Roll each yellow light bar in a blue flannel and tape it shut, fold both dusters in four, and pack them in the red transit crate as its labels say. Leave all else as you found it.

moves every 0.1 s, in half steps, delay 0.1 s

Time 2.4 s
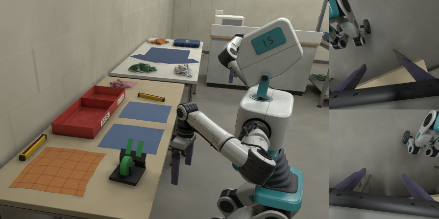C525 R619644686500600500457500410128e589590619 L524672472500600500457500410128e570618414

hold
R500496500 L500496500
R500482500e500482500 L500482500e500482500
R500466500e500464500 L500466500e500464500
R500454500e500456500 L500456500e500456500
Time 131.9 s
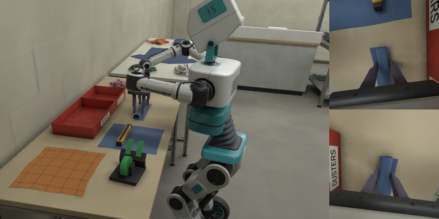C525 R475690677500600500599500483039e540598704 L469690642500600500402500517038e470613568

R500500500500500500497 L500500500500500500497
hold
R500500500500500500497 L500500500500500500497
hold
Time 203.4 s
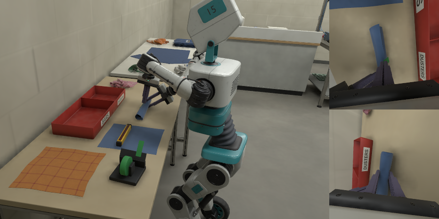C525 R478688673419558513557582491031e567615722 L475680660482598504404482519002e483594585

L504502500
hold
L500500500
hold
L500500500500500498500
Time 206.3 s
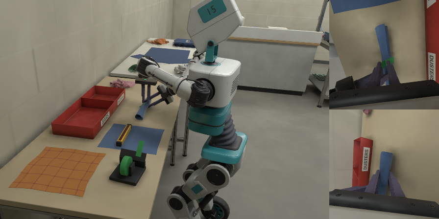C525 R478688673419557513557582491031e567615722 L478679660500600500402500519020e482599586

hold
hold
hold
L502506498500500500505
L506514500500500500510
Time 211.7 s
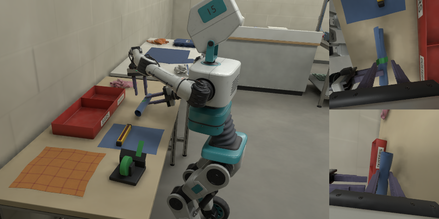C525 R479678668405527516526596496031e568630721 L471664656515599498403515517051e482598585

R502486492501500516500 L496492492
hold
R500498500 L500500500
hold
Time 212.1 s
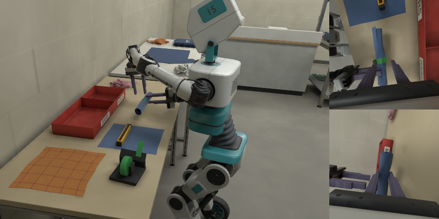C525 R480676666403517516517598497031e568633720 L470663655517599497403517517051e481598585

hold
hold
L498514502
L496526502500500500497
L494532502
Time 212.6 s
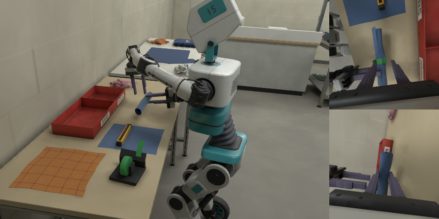C525 R480676666403518516517598497031e568633720 L470664655517599497403517517051e482599585

L494532502
L500526500e498508502
L504520500e498502500
L508512500e496500496
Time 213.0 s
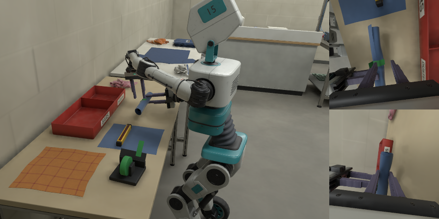C525 R480676666403518516517598497031e568633720 L469671655517598497403517517048e481602586

L512508497e494500492
L516502495e494494492
L518498497
L520496497
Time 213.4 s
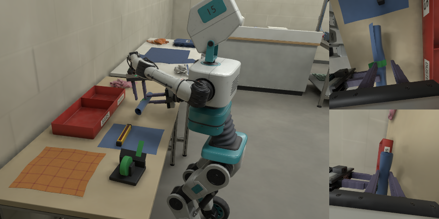C525 R480676666403518516518598497031e568633720 L472672655517599497403517517048e480601584

L520496497
L516498497
L512500499500500498495
L508504500
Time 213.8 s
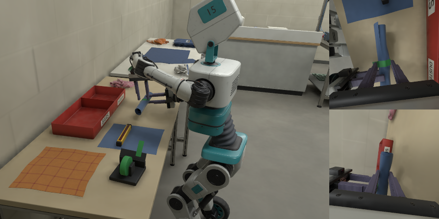C525 R480676666403518516517598497031e568633720 L476672654517599497403517517048e479600582

L506506498500500500492
L504508498
L502508500
L502508500500500500497
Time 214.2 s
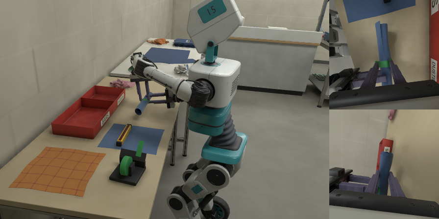C525 R480676666403518516518598498031e568633720 L477673654517599498403517517040e479601582

R500498500498500502500 L502510500500500500496
L502510500
L502510500
L502510500
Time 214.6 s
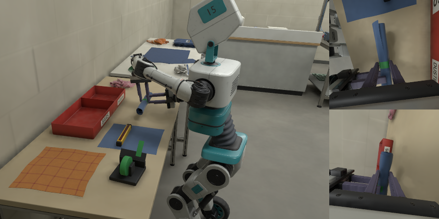C525 R480676666403517516517598497031e568633720 L477675654517599498403517517036e479602582

L504512498
L504512498
L502510500
L502506502
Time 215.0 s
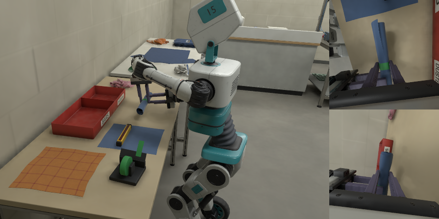C525 R480676666403517516517598497031e568633720 L478677654517599497403517517036e478603582

hold
hold
L500500500500500500492
hold
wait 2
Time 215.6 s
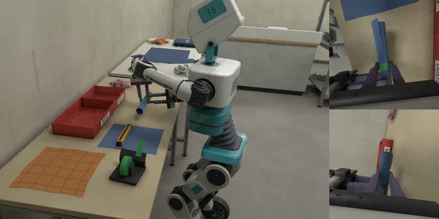C525 R480676666403517516517598497031e568633720 L478678654517599497403517517033e478603582

L502500500500500498492
hold
hold
hold
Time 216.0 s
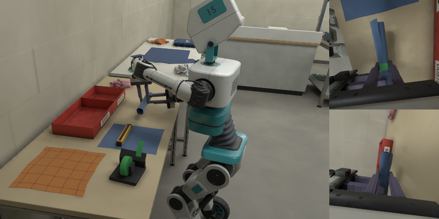C525 R480676666403517516517598497031e568633720 L478678654517598497403518517032e478603582

hold
L502500500500500500500
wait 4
R498500498500500500521
hold
hold
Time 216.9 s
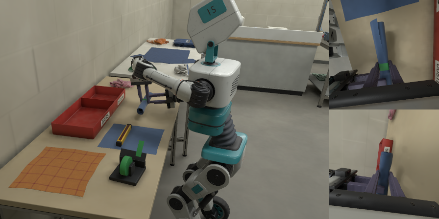C525 R480676666403518516517598497031e568633720 L478678654517599497403517517032e478603582

hold
hold
hold
R504500500 L490500499500500502500
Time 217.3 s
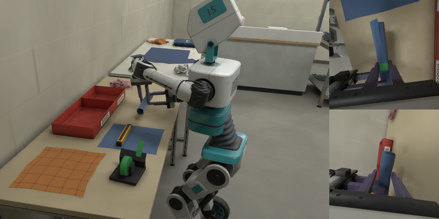C525 R479676666403517516517598497052e568633720 L478678654517598497403518517032e478603582

R506500500 L474502498500498504500
R508498502 L464504498500498506500
R506498502500500496500 L460506498500498506500
R504496506499500490500 L464508496500498506500e500498500
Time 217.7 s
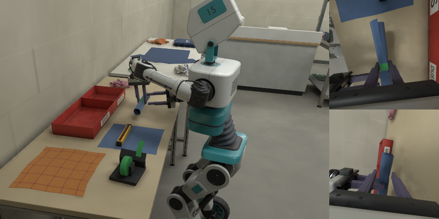C525 R481675666403519516518598497052e569632721 L471679654514599498402514516032e478604582

R503494514499500484500 L466508496502500506500
R501492520497500478500 L466508496502500506500
R497490522494500472500 L468510496500500506500
R497488524494500468500e521436511 L468510496500500506500
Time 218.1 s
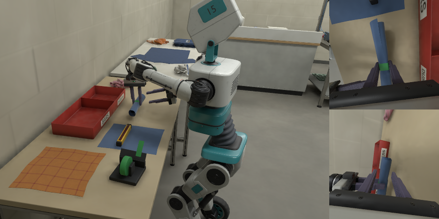C525 R481674670407535515534594495052e574623723 L464682653510600499402510516032e478605582

R500488526496500468500e521432509 L470510496500500506500e500506498
R502490526496500466500 L472510494500500506500e498504498
R501490524494500466500 L472510496500500506500e500502498
R501490522494500466497 L474510496500500506500
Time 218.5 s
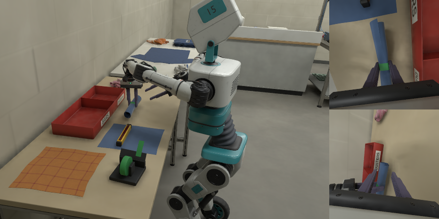C525 R481671676419557513556582492052e578609725 L457684652505600499401505516032e478606582

R501490518494500466500 L480510497500500504500
R503492514494502466495 L482510497500500504500
R503492512494502464500 L484510499
R505492512494500464497 L486508499502500502500
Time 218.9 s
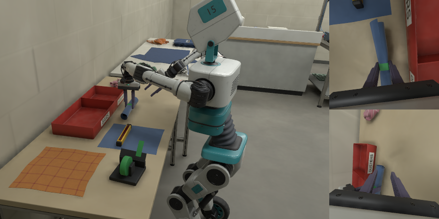C525 R481669679436576510575565488047e577598723 L453687651503600499401503516032e478608582

R505492510494500466500 L490508499502500502500
R504492506496500466497 L492508498
R506492504496500466500 L496510500500500502500
R506494502494500466496e461474478 L496510500
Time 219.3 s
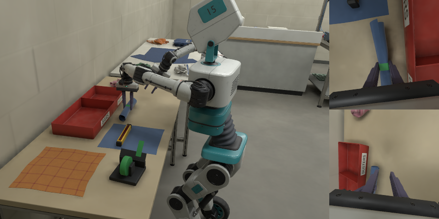C525 R482667681455589507588546487041e572593720 L451689651502600500401501516032e477609582

R506492502494500466500 L496508500
R506490502496502466496 L496508500
R506490502496502466500 L496508500
R504490504494500468497 L496508500
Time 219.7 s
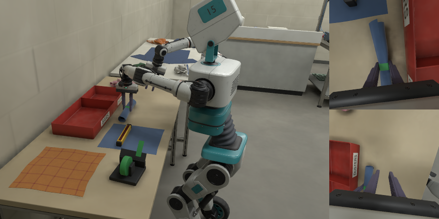C525 R483665682482598503597518484033e561588714 L450691651501600500401501516032e477611582

R504490504494500468500 L496508500500500502500
R504492502496500474500 L498506500
R502496500
R500498500500500498500
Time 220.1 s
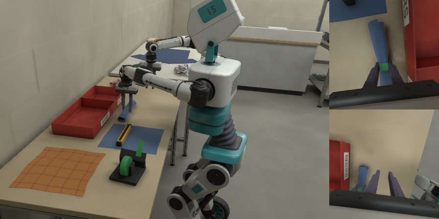C525 R484663682500600500599500484030e553588710 L450692651500600501401500516032e477611582

R500500500
hold
L500504498500500500520
hold
hold
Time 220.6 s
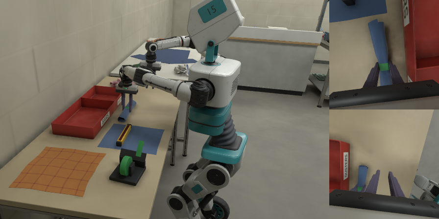C525 R484663682500600500599500484030e553588710 L450692651500600501401500516032e477611582

hold
hold
hold
L500488500
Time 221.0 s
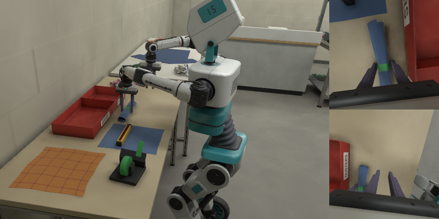C525 R484663682500600500599500484030e553588710 L449692651500600501401500516052e477611582

L500468500
R498500498500502500500 L498452498
R496502496500504500500 L496450494500504500500
R489504489500508500500 L493458484498510500495
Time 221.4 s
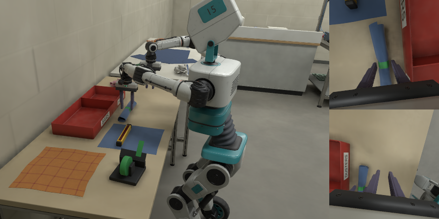C525 R483663682500600500599500484030e553588710 L449686651500600501401500516052e477608581

R481508481500516500500e479494483 L488464473500516500500e488472475
R472512472500524500500e468494476 L482472461500522500492e484472463
R466512464500528500500e462498470 L477476453500528498500
R462514460500530500500 L475480447500532498492
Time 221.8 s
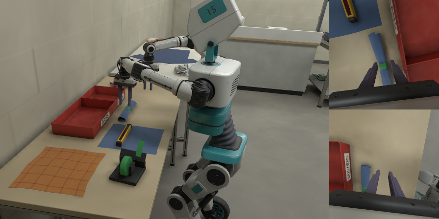C525 R478665677500600500595500470030e546587704 L446677644500600500405500530044e473601573

R460516460500532500500 L475480445500532500500
R457514459500532502500 L473480450500532500495
R457516457500530502500 L475482453500530500500
R449518455500522500500 L480488469498522500500
